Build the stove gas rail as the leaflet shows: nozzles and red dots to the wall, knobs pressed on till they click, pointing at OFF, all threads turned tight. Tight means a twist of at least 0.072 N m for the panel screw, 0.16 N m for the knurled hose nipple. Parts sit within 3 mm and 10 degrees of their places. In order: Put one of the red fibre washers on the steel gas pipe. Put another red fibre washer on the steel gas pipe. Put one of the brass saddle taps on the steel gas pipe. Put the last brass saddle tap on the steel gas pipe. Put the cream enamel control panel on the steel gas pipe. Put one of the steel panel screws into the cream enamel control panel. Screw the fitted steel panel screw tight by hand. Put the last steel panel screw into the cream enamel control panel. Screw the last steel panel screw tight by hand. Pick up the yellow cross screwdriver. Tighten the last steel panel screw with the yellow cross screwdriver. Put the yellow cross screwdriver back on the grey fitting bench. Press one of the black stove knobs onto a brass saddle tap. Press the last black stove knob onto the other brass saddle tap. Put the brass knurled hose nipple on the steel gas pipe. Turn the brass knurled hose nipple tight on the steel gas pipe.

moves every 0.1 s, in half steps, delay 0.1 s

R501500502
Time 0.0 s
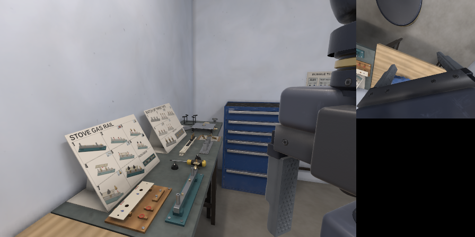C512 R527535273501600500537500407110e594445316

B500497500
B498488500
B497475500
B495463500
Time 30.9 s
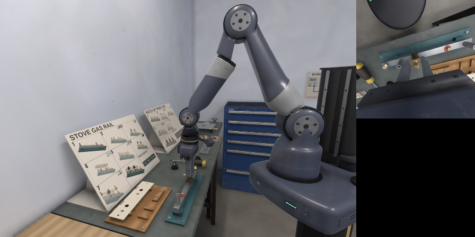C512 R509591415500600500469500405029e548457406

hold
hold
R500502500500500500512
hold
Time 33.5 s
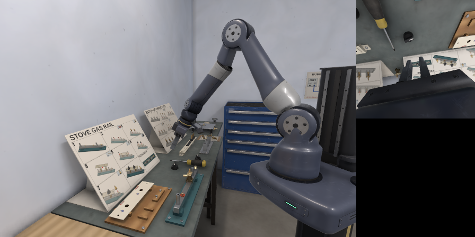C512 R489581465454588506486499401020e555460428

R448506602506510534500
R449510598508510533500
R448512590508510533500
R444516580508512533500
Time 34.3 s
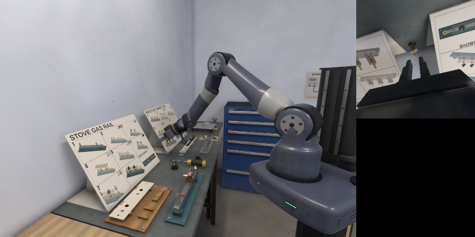C512 R466588502422558525470500405020e545483451

R460514513504504511500
R468510505503502508500
R478506504
R487502500
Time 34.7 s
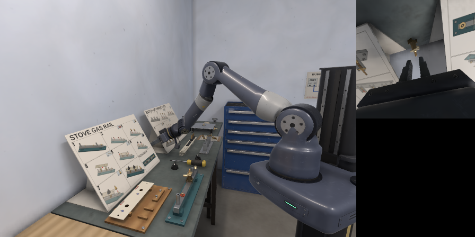C512 R458591506419552528467500406020e540491453

R496500500
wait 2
R501498497
hold
R497500499
R494504500
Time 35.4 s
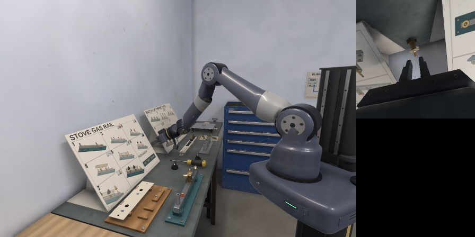C512 R456591506419552529467500406020e539493453

R489508504
R481512507500502500500
R477516506
R474516505
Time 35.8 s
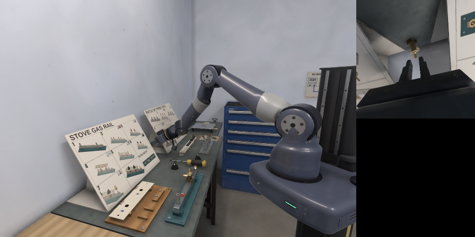C512 R454593507420552529466500406020e538496453

R477512506
R485508506501502502500
R492504503
hold
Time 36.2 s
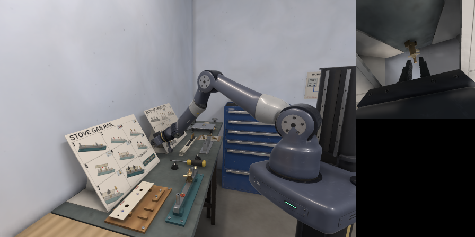C512 R449597509420552530466500406020e535501454

hold
R502498499500500500492
hold
hold
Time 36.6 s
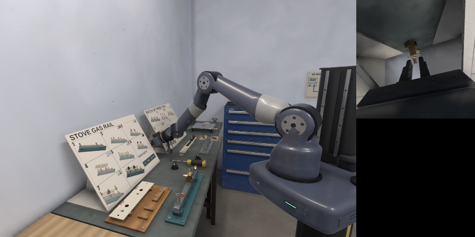C512 R448597509420551530465500406015e535501454

R501498497500500500495
hold
R501500497500500500497
hold
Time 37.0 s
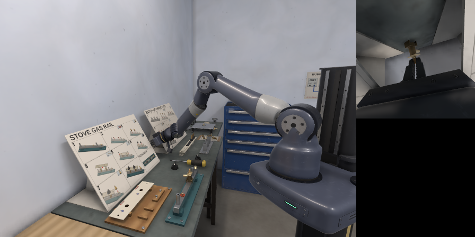C512 R448597509420551530465500406007e535501454

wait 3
R502496499
R502492499
R504488499
R508486497
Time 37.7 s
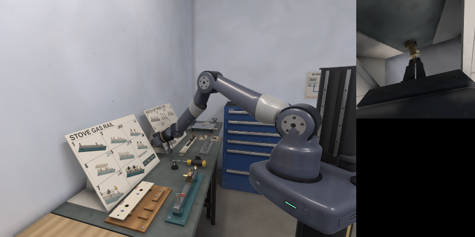C512 R448597509420552530465500406006e535501454

R517488494
R526492490
R536496487500498500500
R544498486500496500500
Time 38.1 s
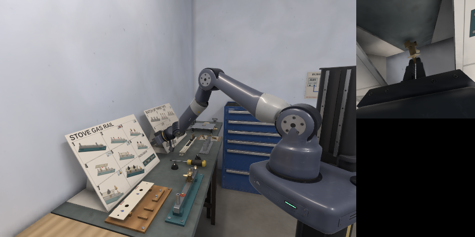C512 R452595508420552530465500406006e536498453

R553498482500492500500
R557498481500490500500
R554500480500486500500
R551500481500480500500
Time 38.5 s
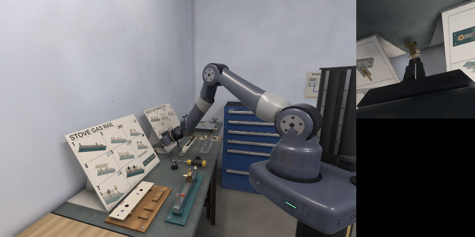C512 R463595504418552526470500405006e541493455

R545500483500480500500
R536502487500484500500
R524504489500490500500
R514506493500494500500
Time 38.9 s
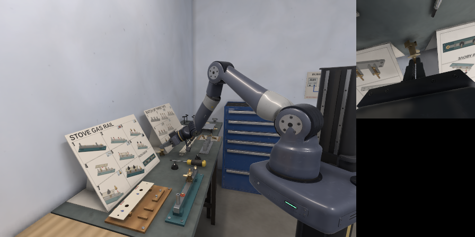C512 R472595501416552515483500401006e547491458

R508506497
R502506499
R500504500
R499504498
